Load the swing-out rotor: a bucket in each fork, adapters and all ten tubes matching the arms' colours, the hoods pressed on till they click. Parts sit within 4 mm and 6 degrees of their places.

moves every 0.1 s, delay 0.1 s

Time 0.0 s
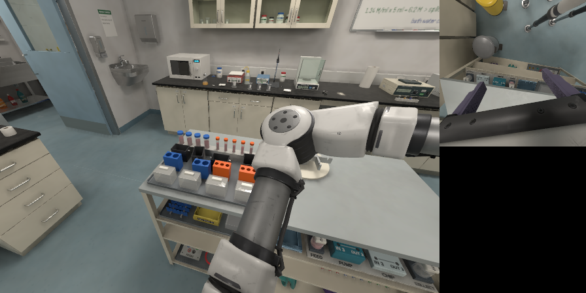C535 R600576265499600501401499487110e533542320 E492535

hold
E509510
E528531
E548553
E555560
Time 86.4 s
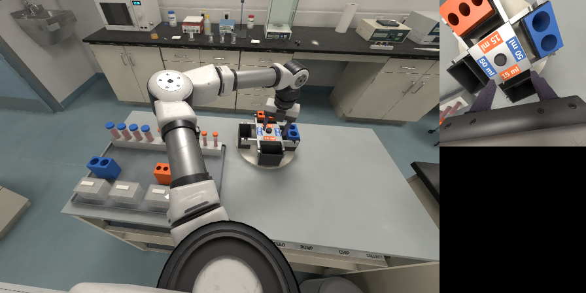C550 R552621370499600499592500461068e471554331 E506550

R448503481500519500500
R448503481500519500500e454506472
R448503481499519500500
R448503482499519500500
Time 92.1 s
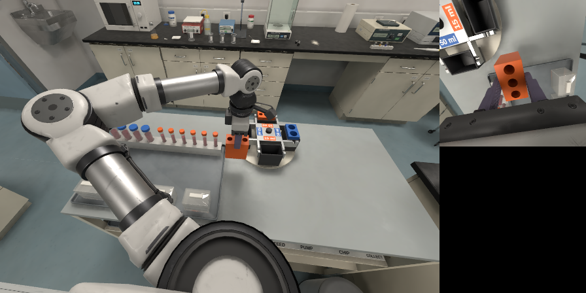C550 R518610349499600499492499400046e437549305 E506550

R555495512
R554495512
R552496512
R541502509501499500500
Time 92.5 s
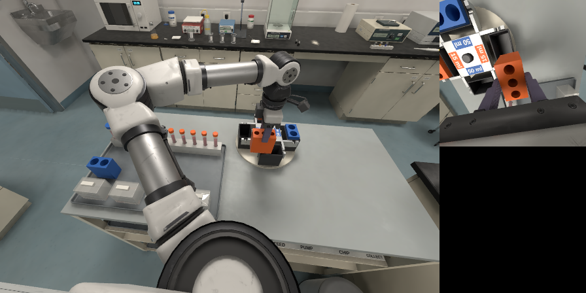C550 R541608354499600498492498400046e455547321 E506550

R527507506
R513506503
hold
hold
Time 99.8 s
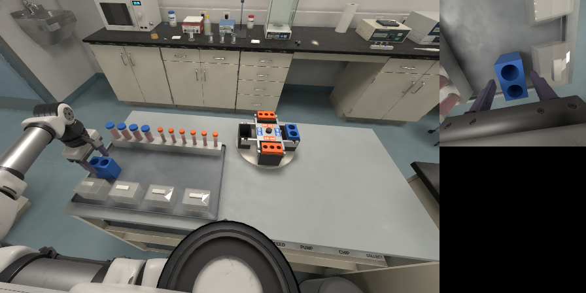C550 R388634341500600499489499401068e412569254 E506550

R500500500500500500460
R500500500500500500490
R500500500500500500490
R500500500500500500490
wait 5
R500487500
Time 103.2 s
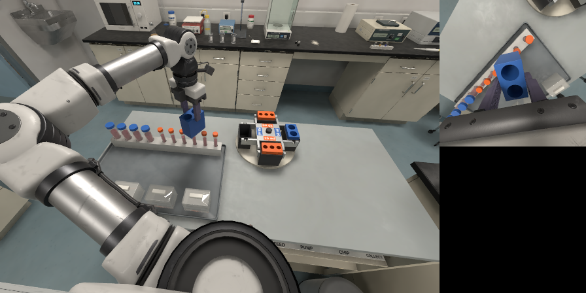C550 R479599368499600499580500440046e428546291 E506550

R552495515500483499500e524504535
R552495515501483499500e525508535
R551496515501483500500
R551495515500483500500
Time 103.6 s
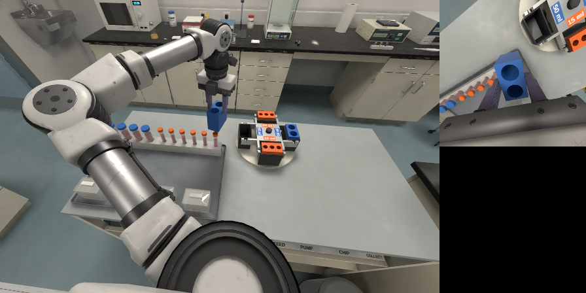C550 R501597375500600499593500462046e439546306 E506550

R551496514500483500500
R546503513500482500500
R538511512501484500500
R528520509501490500500
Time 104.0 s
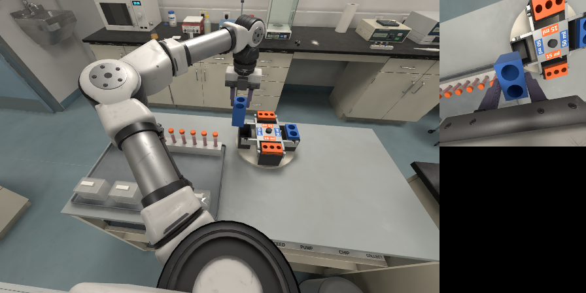C550 R521597381499600499599501488046e454543318 E506550

R519526505
R510528503500499499500
R503525501
R500515500
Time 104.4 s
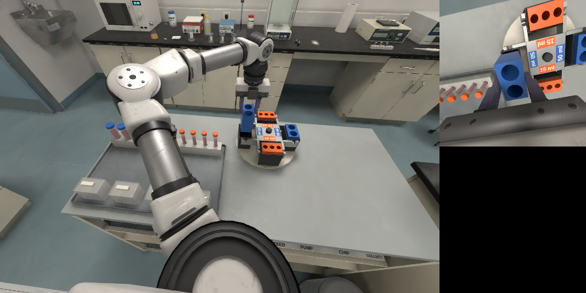C550 R528608383500600499600500494046e460547324 E506550

hold
hold
R500499500
R500500500
R501504499
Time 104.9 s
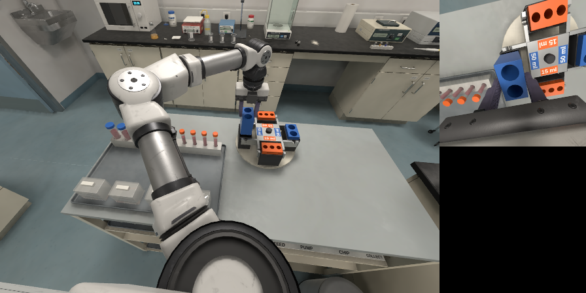C550 R528611383500600499600500494046e460549324 E506550

R501508499
R500511499
R500513499
R499519500
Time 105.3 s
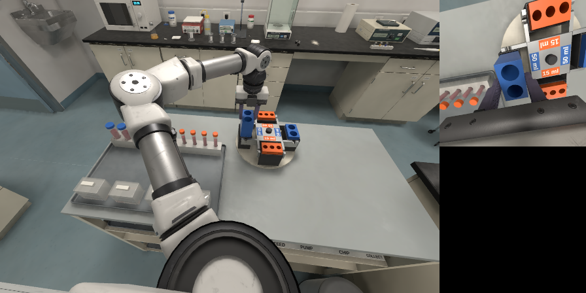C550 R528614382500600499600500493046e459550325 E506550

R500524500
R500528500
R500527500
R499522500
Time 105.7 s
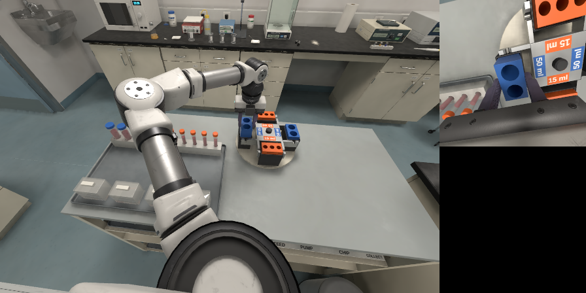C550 R528625382500600499600500493046e459555326 E506550

R500515500
R500507500
R500502500
hold
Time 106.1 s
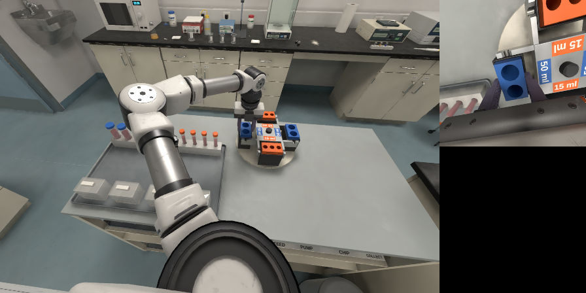C550 R528631383500600499600500493046e459558327 E506550

hold
R500501500500500501512
hold
hold
hold
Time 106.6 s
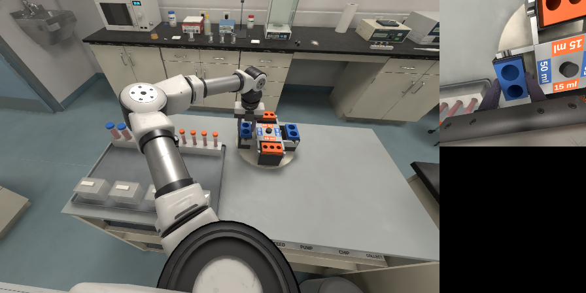C550 R528631383499600499600501493046e459558327 E506550

hold
hold
R499492499
R498479499
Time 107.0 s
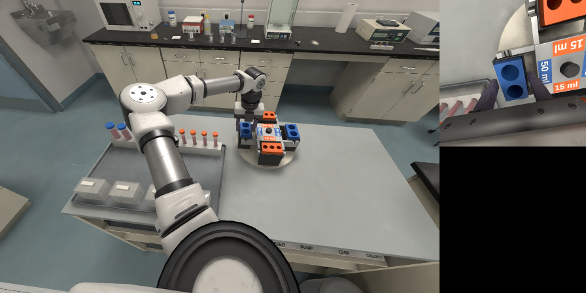C550 R528631382499600499600501493058e459558327 E506550

R495472498500501500486
R490472496500502499500
R488479495500506500500
R490487496500513500500
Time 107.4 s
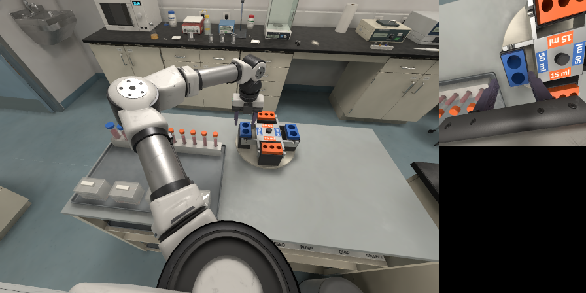C550 R525620381500600500600500491057e457553324 E506550

R493493497500517500500
R492496497500519500500
R490497496500519500500
R490497496500519500500
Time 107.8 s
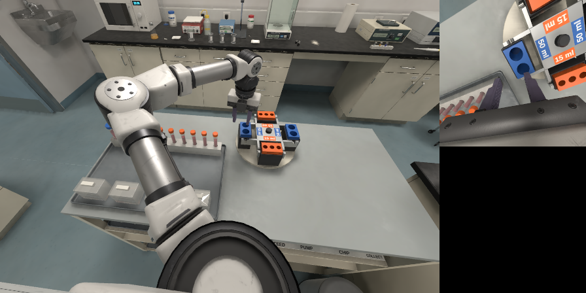C550 R521617380500600500594500466044e453552322 E506550

R490498496500518500500
R489499495500518500500
R488499495500519501500
R487500495500519501500
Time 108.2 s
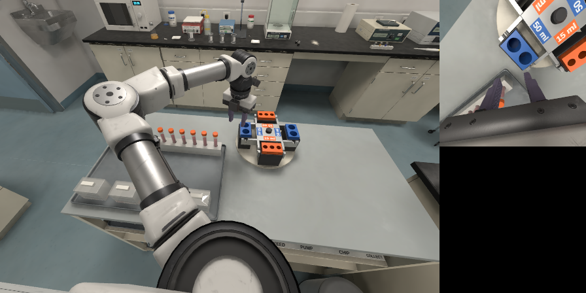C550 R517616378500600500581500442044e449553319 E506550

R487501495500519500500
R487501495500518500500
R487501494500518500500
R487501494500519500500
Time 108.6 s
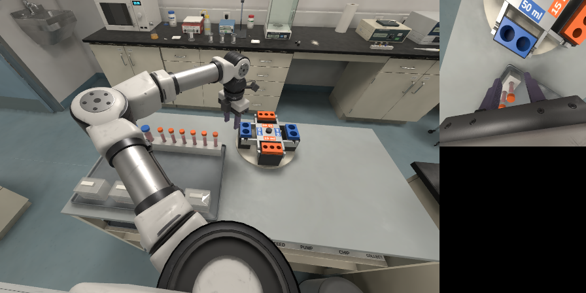C550 R511616376499600500562501422044e445554316 E506550

R487501495500519500500
R487501495500518500500
R487501495500518500500
R487501494500519500500
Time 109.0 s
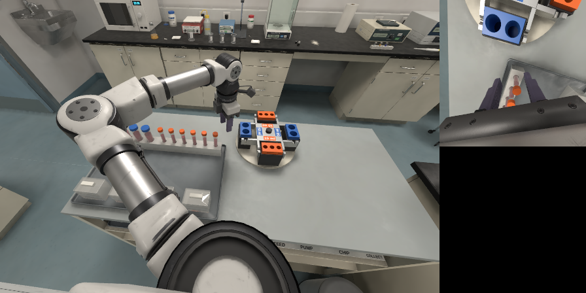C550 R506616373500600501541501409044e440556312 E506550

R486501494500519500500
R486501494500518501500
R487501495500518501500
R488501495500518500500
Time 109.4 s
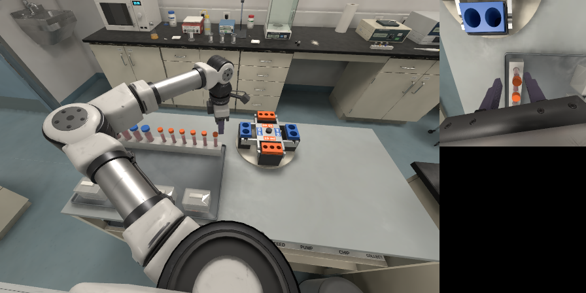C550 R500617371500600501511501401044e436558308 E506550

R489501496500516500500
R492501496500512500500
R495500498500507500500
hold
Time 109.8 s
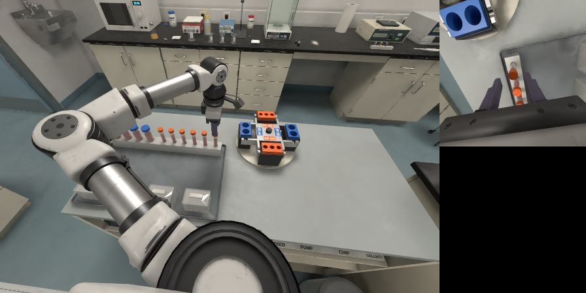C550 R496617369500600501490501401044e433559304 E506550

R499500500
hold
hold
R501510500499500500500
R502519500
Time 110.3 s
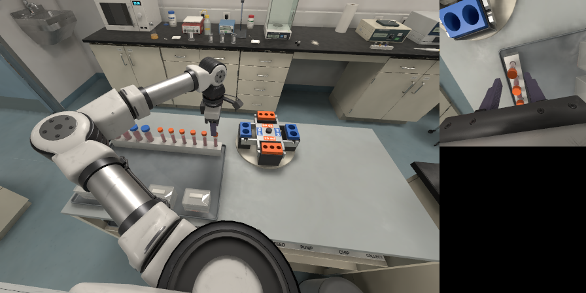C550 R496617369500600501489501401044e432559304 E506550

R501521501
R500517500
R500511500
hold
